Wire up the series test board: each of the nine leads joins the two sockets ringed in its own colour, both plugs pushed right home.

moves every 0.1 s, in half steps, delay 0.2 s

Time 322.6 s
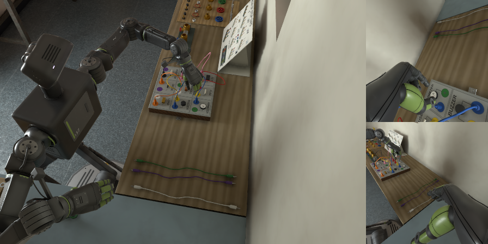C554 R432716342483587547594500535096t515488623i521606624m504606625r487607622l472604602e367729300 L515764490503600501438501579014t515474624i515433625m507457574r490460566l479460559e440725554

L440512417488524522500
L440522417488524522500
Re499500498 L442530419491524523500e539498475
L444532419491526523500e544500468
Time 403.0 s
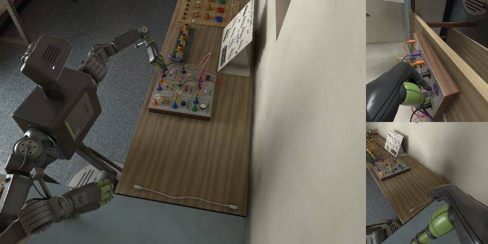C554 R431716342483587547594500535096t515488623i521606624m504606625r487607622l472604602e367730300 L480795563575565487519499598000t515460624i517448626m506456574r490460566l479461559e393766550

Lt501496499i501505499m500500497r500500497
Lt501497499m500500497r500500497l501499498
L497492499t500498499i500503499
L487480501t500504499i499496500m500500501r500500501l500500501
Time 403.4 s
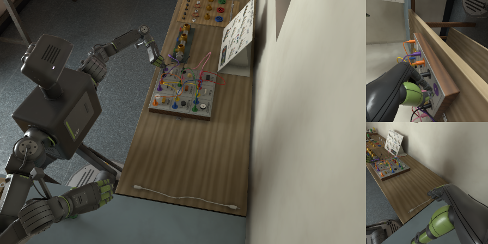C554 R431716342483587547594500535096t515488623i521606624m504606625r487607622l472604602e367730300 L480795563575565487519499598000t515459624i517449626m506456570r490460562l479460556e393766550

L481462503502496506500t500511500i499487501m500500504r500499503l500501503
L480446506502488515500t500513500i498485500m500500505r500500504
L488432510502484522500i499488500r500500502
L497424518502482525500r500500502l500500502
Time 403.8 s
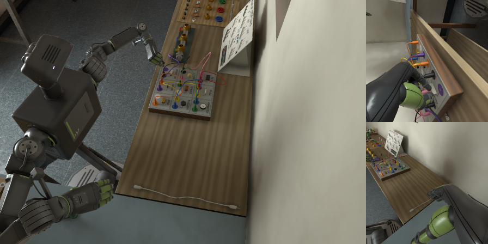C554 R431716342483587547594500535096t515488623i521606624m504606625r487607622l472604602e367730300 L477789564573568489516499599003t515467624i516441626m506456572r490459564l479461558e391765550

L512426530503480527500r500500501l500500501
L527438547501478528500
L535454556500478526500
L535464556499480524500
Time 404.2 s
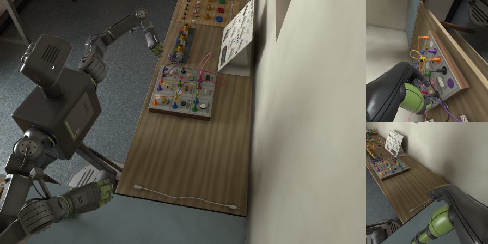C554 R431716342483587547594500535096t515488623i521606624m504606625r487607622l472604602e367730300 L476774570559581499502499600014t515473624i515433626m506456574r490460566l479461560e392754555

L532474551498484520500
L528480544499486517500
L522484536500488514500
L516488525499492510500
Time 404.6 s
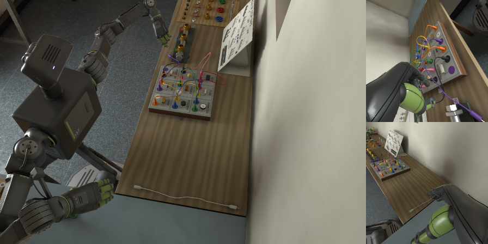C554 R431716342483587547594500535096t515488623i521606624m504606625r487607622l472604602e367730300 L483768583544590505488501599014t515474624i515433626m506456574r490460566l479461560e407742560

L511492517500494507500
hold
hold
hold
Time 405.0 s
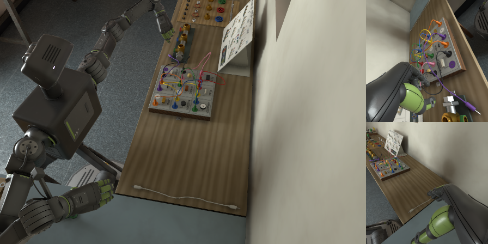C554 R432716342483587547594500535096t515488623i521606624m504606625r487607622l472604602e367730300 L486766588537593506483501598014t515474624i515433626m506456574r490460566l479461560e416735561

hold
hold
L501498497
L501496494 B500501500
L502496492 B500502501
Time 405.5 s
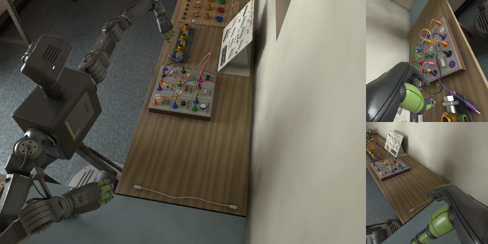C554 R431716342483587547594500535096t515488623i521606624m504606625r487607622l472604602e367730300 L486766588537593506482500598014t515474624i515433626m506456574r490460566l479461560e416735561

L502498492 B500503501
L501500490500502500500 B499503502
L501498487 B499504502
L501496487 B499505502
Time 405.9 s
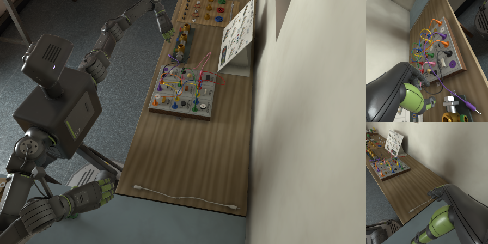C554 R432716343483587547594500535096t515488623i521606624m504606625r487607622l472604602e368730300 L486766588537593506482500598014t515474624i515433626m506456574r490460566l479461560e416736561

L502498485 B499506502
L504500483 B499506503
L504498481500502500500 B499506503
L504498476 B499507503
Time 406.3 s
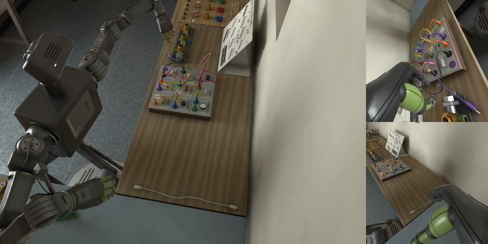C554 R433716346482587547593500536096t515488623i521606624m504606625r487607622l472604602e369730302 L486766588537593506482500598014t515474624i515433626m506456574r490460566l479461560e414736564

L504498476 B499508504
L504498476500502500500 B499509504
L505498473 B499510504
L506498472500502500500 B499510504
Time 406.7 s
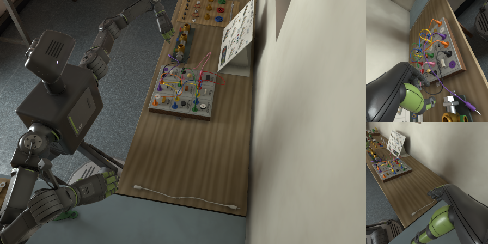C554 R435716349482587547593500537096t515488623i521606624m504606625r487607622l472604602e371730305 L486766588537593507482500598014t515474624i515433626m506456574r490460566l479461560e411738567

L505498471 B498511505
L506498468500502500500e494510499 B498511505
L505498466e497512499 B498512506
L506498468500502500500 B498512506
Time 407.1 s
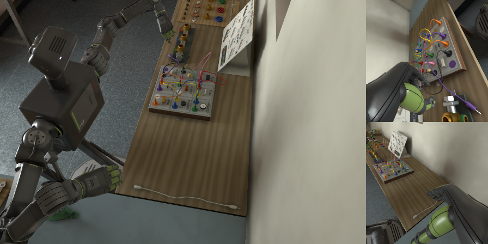C554 R437716355481587546592500538096t515488623i521606624m504606625r487607622l472604602e374730310 L486766588536593507482500598014t515474624i515433626m506456574r490460566l479461560e408739572

L506498465500504500500 B498513506
L507498462 B499513506
L507498462499502498500 B498514506
L509498461499502498500 B498514506
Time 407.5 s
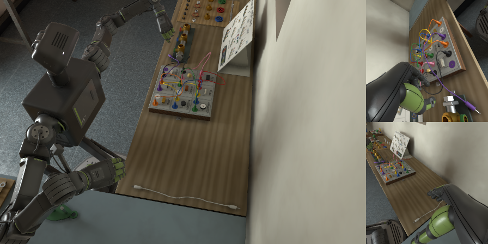C554 R439716361480587546592500540096t515488623i521606624m504606625r487607622l472604602e377730315 L486766588536593507483500599014t515474624i515433626m506456574r490460566l479461560e406741578

L508498460500504500500 B498515506
L507498458 B498515507
L507500458500502500500 B497515507
L507500458500504500500 B498515507
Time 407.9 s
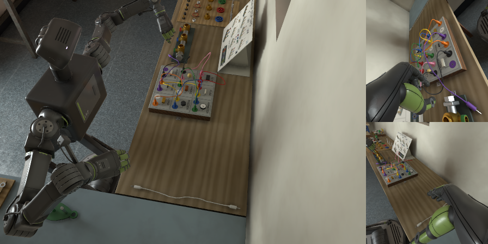C554 R442716369479587546591500542096t515488623i521606624m504606625r487607622l472604602e381730321 L486766587537593507483500599014t515474624i515433626m506456574r490460566l479461560e403741584

L507498455 B498516507
L510498456499502498500 B498516508
L510498456499504498500e504504500 B497517508
L509498454e504504500 B497517507
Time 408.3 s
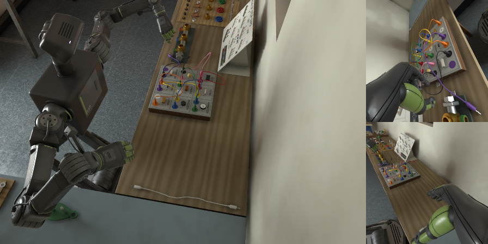C554 R445716377478587545590500544096t515488623i521606624m504606625r487607622l472604602e384730328 L486766587537593507483499598014t515474624i515433626m506456574r490460566l479461560e400741591

L507498455500504500500e504502500 B497517507
L507498455e507502500 B498517508
L509498454500502500500 B498517508
L509500454500504500500 B498516507
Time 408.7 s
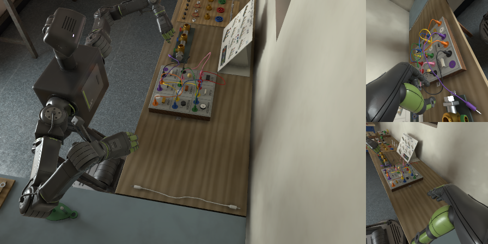C554 R447716386477587545589500546096t515488623i521606624m504606625r487607622l472604602e388730335 L486766587537593507483500599014t515474624i515433626m506456574r490460566l479461560e399742599

L508498452 B497517507
L508498452 B497517508
L507500455497504499500 B497517508
L509498454 B498517508
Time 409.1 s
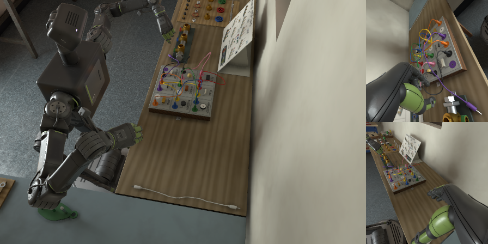C554 R450717395476587544588500548096t515488623i521606624m504606625r487607622l472604602e392730343 L486766587537593507483499598014t515474624i515433626m506456574r490460566l479461560e398741607

L509498454500504500500 B498517508
L509498454 B498517508
L509498454500502500500 B497517507
L507498455500504500500 B497516507
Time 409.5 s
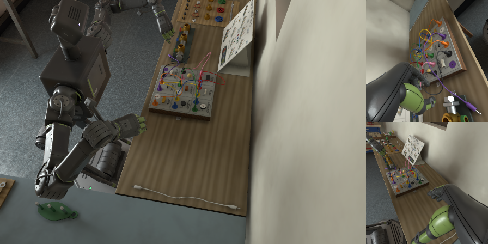C554 R452716404475587543587500550096t515488623i521606624m504606625r487607622l472604602e396730351 L486766587537593507483500599014t515474624i515433626m506456574r490460566l479461560e397740616

L507500458 B498516507
L508498457499502498500e517498501 B498516507
L508498457499504498500e517500501 B498515507
L507498458 B498515507
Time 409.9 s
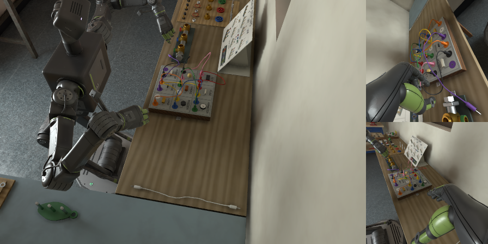C554 R454716413474587543585500552096t515488623i521606624m504606625r487607622l472604602e399730359 L486766587536593507483500598014t515474624i515433626m506456574r490460566l479461560e398737624

L508498460500502500500 B498515507
L506498461500504500500 B497515507
L507498462 B497514506
L505498464500502500500 B498514506
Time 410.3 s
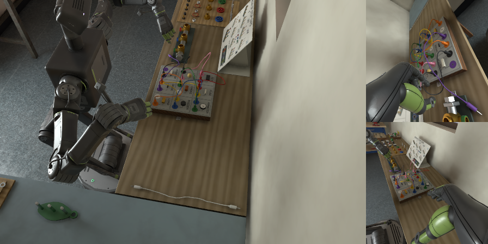C554 R456716421473587542584500554096t515488623i521606624m504606625r487607622l472604602e402730366 L486766587537593507483500598014t515474624i515433626m506456574r490460566l479461560e400736631

L505500464500502500500 B499513506
L506500465 B498513506
L506498468500502500500 B498512505
L504498469499504498500 B498512505
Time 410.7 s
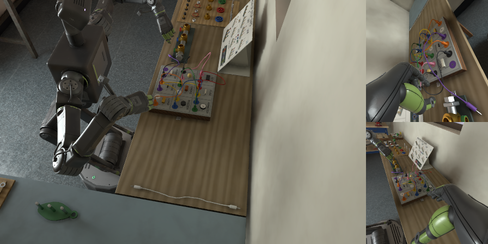C554 R457716429472587542583500555096t515488623i521606624m504606625r487607622l472604602e404730372 L486766587537593507483499598014t515474624i515433626m506456574r490460566l479461560e402733638

L504498469 B499511505
L505498471 B499510505
L505498473500502500500 B498510505
L505498473 B498510504
